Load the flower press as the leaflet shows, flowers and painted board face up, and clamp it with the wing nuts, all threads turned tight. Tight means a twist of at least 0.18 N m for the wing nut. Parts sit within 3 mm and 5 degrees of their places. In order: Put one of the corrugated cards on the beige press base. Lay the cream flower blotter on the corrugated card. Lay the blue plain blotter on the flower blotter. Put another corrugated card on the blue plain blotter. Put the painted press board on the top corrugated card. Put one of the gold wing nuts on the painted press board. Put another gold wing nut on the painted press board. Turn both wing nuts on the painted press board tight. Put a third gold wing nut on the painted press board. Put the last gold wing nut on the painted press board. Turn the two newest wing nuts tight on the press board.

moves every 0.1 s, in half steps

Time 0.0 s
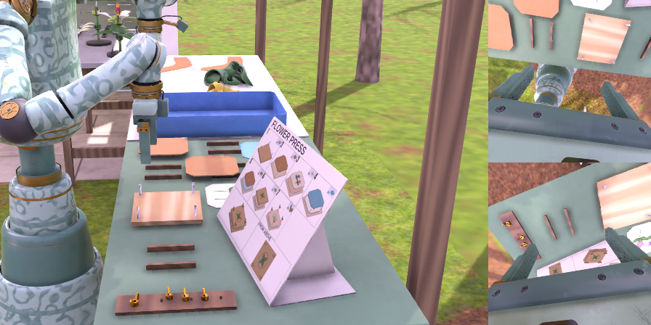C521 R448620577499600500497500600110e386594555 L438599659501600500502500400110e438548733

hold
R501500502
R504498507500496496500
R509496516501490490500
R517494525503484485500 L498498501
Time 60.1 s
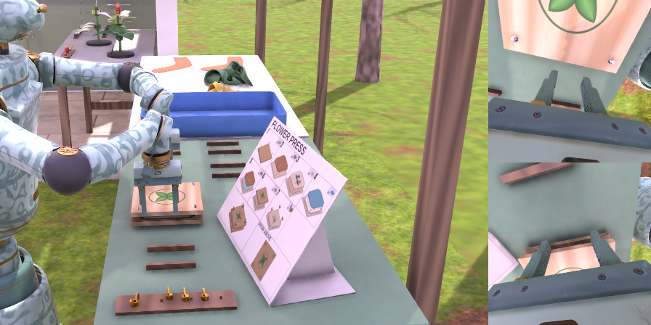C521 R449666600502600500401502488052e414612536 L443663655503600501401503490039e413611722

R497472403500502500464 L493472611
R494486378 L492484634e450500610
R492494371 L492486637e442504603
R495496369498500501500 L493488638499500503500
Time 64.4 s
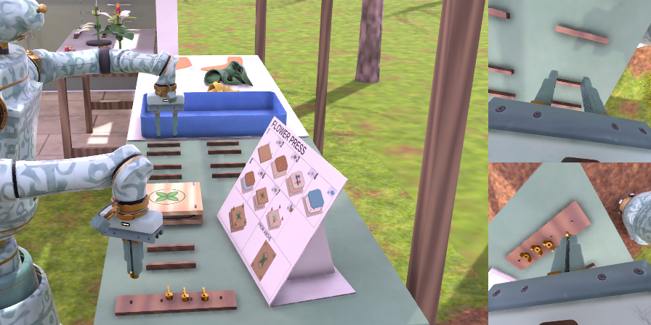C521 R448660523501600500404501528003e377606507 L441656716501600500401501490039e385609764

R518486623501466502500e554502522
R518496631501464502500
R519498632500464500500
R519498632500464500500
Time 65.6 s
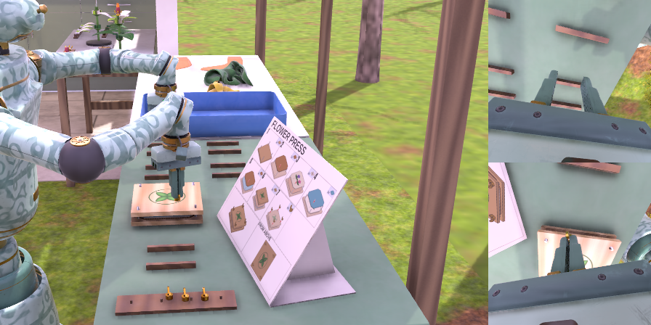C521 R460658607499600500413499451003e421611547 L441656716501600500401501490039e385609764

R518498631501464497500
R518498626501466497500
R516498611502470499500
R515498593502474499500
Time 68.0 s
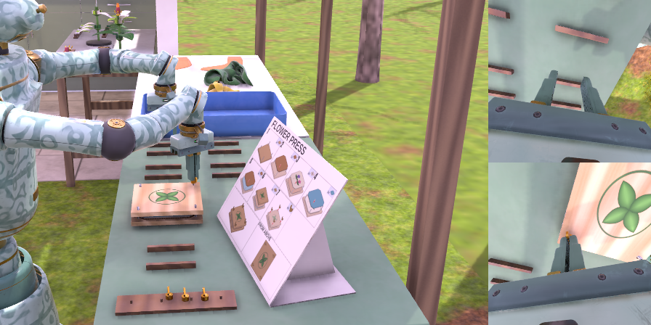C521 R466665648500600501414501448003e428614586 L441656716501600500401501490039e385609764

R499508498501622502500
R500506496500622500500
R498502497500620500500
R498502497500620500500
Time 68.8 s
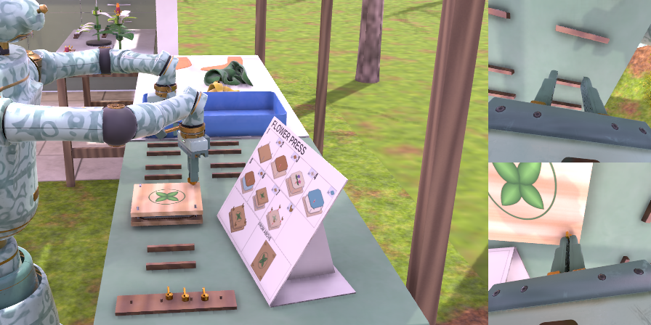C521 R466666648501600500468500595003e429605585 L441656716501600500401501490039e385609764

R495502499500622500500
R496502500500622500500
R496502500501614502500
R496500500501570502500
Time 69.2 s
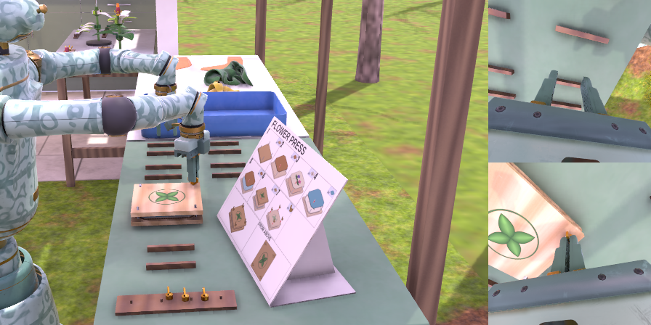C521 R466666647501600499553500585003e429600586 L441656716501600500401501490039e385609764

R496500500501528502500
hold
hold
R497500502
R497500502500500500513
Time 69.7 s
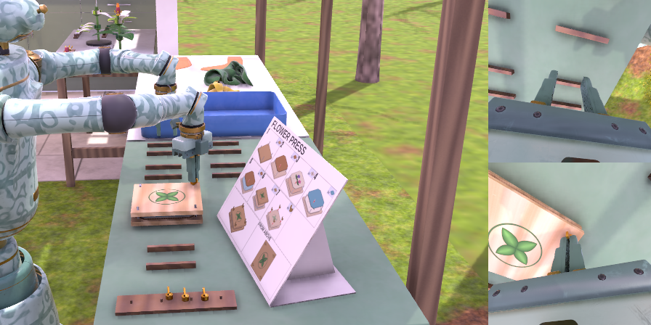C521 R466666647500600499562500578003e429599587 L441656716501600500401501490039e385609764

hold
hold
hold
R499496498
R498480497
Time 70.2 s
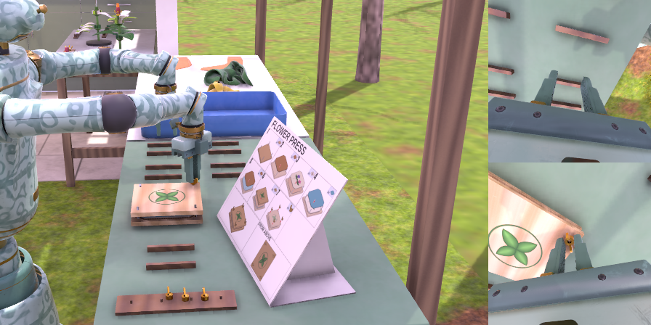C521 R466666648501600499562500578016e429599587 L441656716501600500401501490039e385609764

R497466488500502500500
R498472453500508500500
R498488413501512502500 L500498496
R497496384501516502500 L508500477500494500500
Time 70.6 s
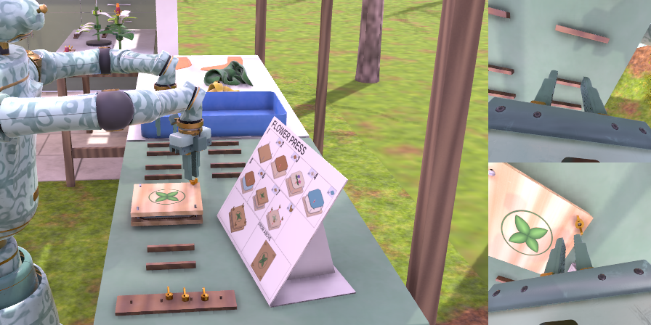C521 R466661638500600500566500575016e429595576 L441656716501600500401501490039e385609764

R496498373500518500500 L514500457500486500500
R497498368500520500500 L524502430500476500500
R497500368500520500500 L532502407500470500500
R496502366499520503500 L539502392502464499500
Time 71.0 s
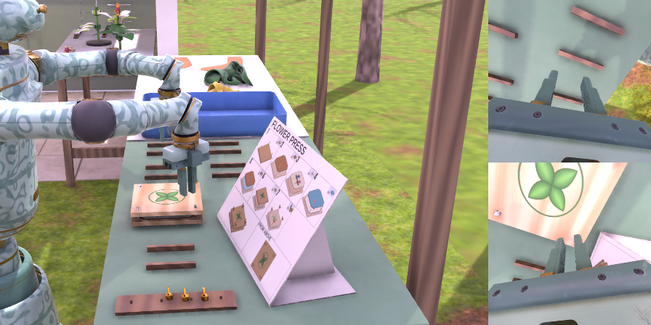C521 R465661610501600500576499565016e423594552 L446657702500600500404500474039e395608755

R494500367499520503500 L542502385502462499500
R496498366498520501500 L544504380499460498500
R496498366498520501500 L542502381499460498500
R496500366500520500500 L542502381499462498500
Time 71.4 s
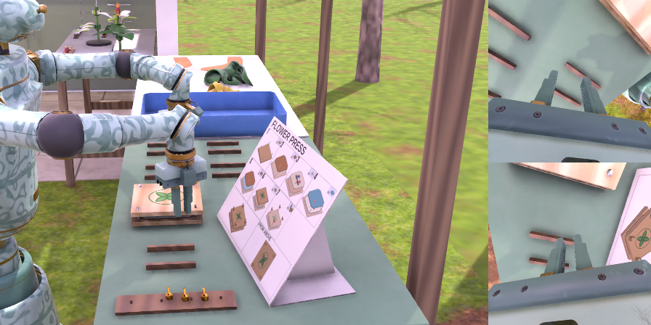C521 R465661582500600500585500553016e412594533 L455658676500600500415500447039e410605734

R495500369500520500500 L542502385499462498500
R495500369498520501500 L538502395499464498500
R495500369498520501500 L535500408498470497500
R495500371500520500500 L525500432498478497500
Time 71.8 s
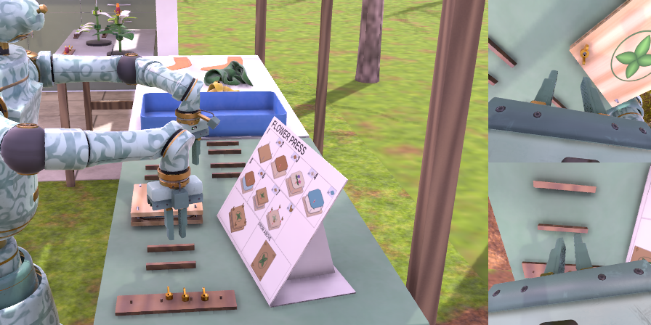C521 R464661553500600500592500540016e400597520 L463658654500600500432500427039e416603710

R496500370500520500500 L518500451499484498500
R497502379498518501500 L510500473499492498500
R498508397497516499500e478502485
R498516432497510499500
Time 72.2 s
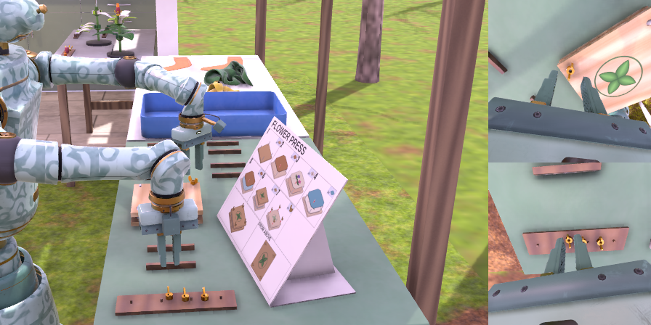C521 R463662528500600500596500527016e392599514 L466659647500600500437500422039e417603702

R499520466
R498516489500502500500
hold
hold
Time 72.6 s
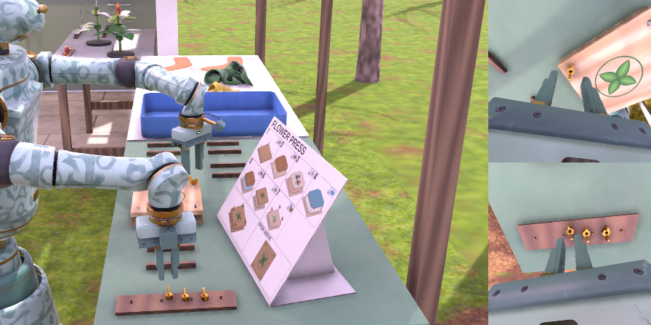C521 R463665523500600500597500524016e392599514 L466659647501600500437500422039e417603702

hold
hold
R500514500
R501530497
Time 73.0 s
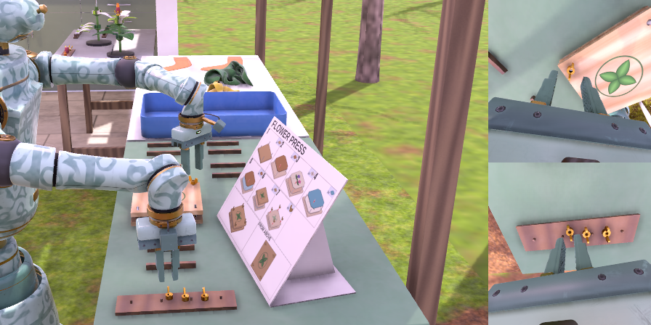C521 R463668523500600500597500524016e392600514 L465658647501600500437500422039e417603702

R501534497498498501500
R500528500
R498524501
R498522501
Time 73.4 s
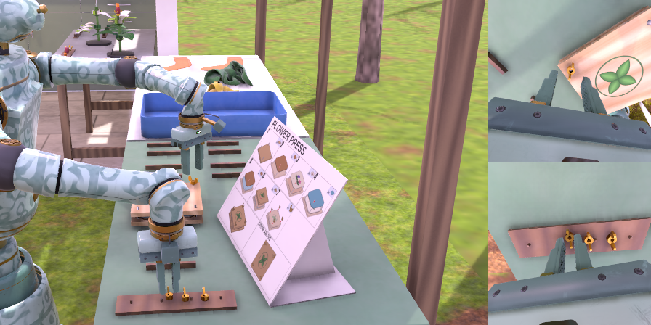C521 R463674523499600499597501525016e393602515 L466658647501600500437500422039e417603702

R500514500
R500504500499500498484
hold
hold
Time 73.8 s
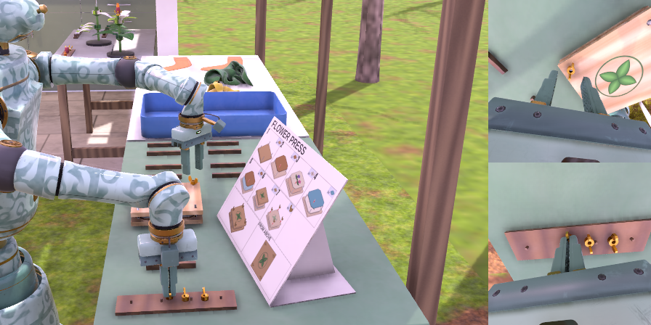C521 R463675523500600499597500525003e393603515 L466658647501600500437500422039e417603702

hold
R498496501
R498480501
R498460501
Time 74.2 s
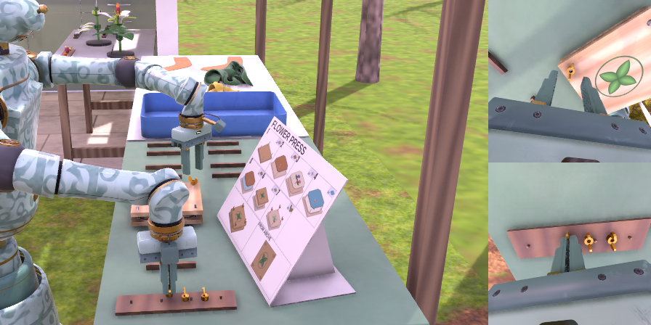C521 R463673523500600499597500525003e393602515 L466659647501600500437500422039e417603702

R497434506500492500500
R494420517501478502500
R485436541501446502500
R476468562498418501500
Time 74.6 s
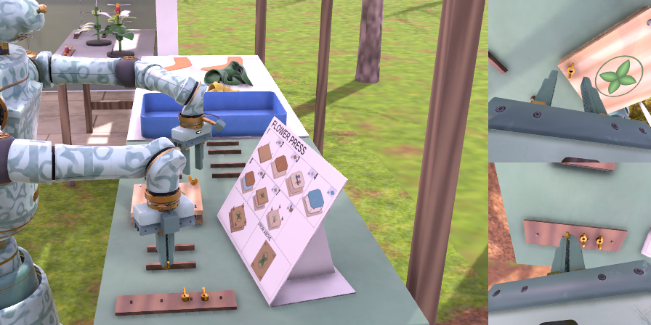C521 R461659529501600499586500552003e391599513 L465658647501600500437500422039e417603702

R474486571498404501500e494494497
R473496573501400502500
R473500576501400502500
R473500576499400503500
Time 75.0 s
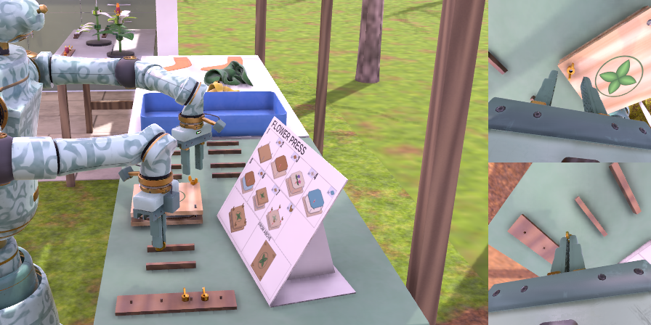C521 R456658545501600499529500596003e390598513 L466659647501600500437500422039e417604702

R473500576498398501500
R473500576500398500500
R473500576501400502500
R473498573501402502500
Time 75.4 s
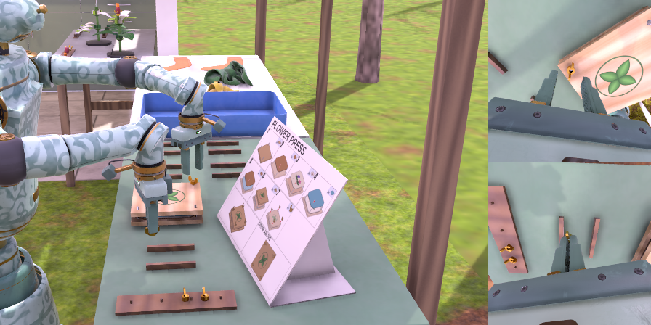C521 R450658561500600500455501589003e393600515 L465658647501600500437500422039e417603702

R474500575498402501500e527498519
R474500575498400501500
R473498573500400500500
R473500573501402502500
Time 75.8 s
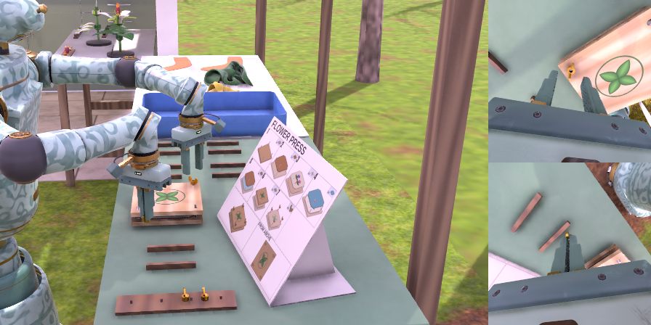C521 R445659577501600499406501535003e399600519 L466659647501600500437500422039e417603702

R473500573501402502500
R473500576500400500500
R474498575500400500500
R474498571500404500500
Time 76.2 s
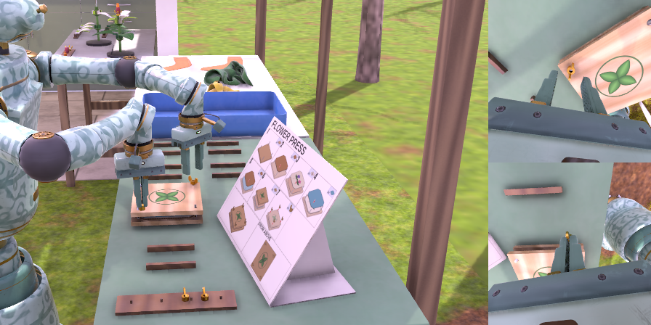C521 R439658593500600499408500461003e407602527 L466658647501600500437500422039e417603702

R475500568500408500500
R478500561500418500500
R482500552500430500500
R484498544500442500500
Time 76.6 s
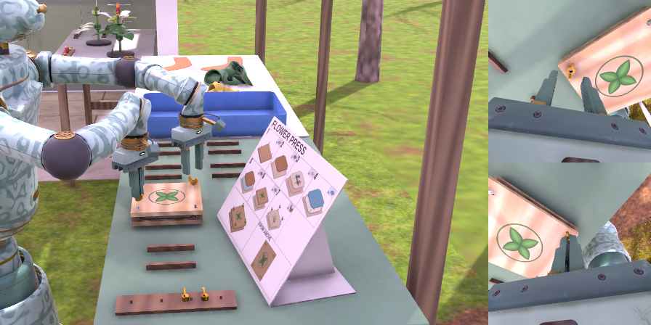C521 R435659606500600499445500417003e415605535 L466659647501600500437500422039e417603702

R491498524500468500500
hold
hold
hold
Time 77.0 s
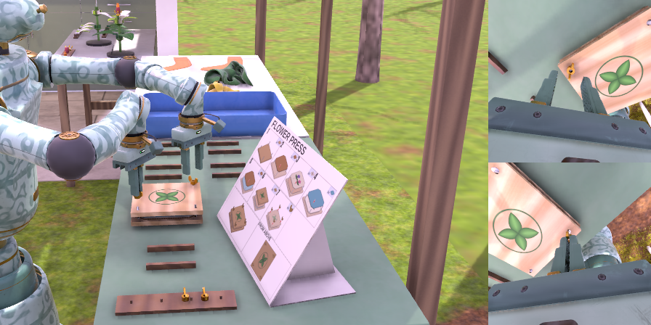C521 R434659607500600499453500412003e416606538 L466658647501600500437500422039e417603702

R498510501 L499506498
R497522499 L500514496
R497526499 L501518495
R500522500 L501518497
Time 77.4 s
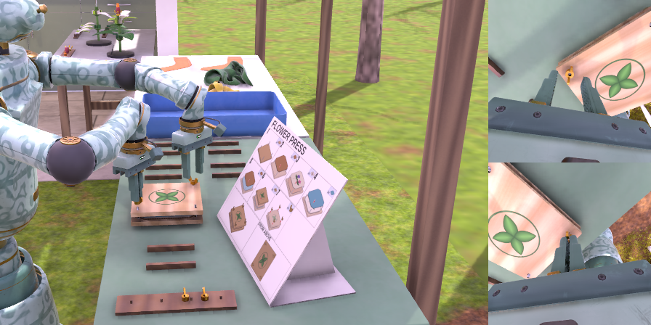C521 R434663607500600499452499412003e416609538 L466662646501600500437500422039e417605701

R498516501 L497516499
R498512501 L498514501
R497510499 L500508500
R500508500
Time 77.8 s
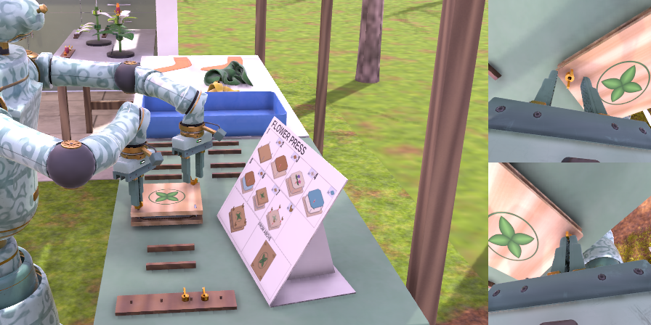C521 R434666608500600500452500412003e416611538 L466664646501600500437500422039e417607701

R499506498
R499504498500508500500
R499504498500550500500
R499504498500594500500
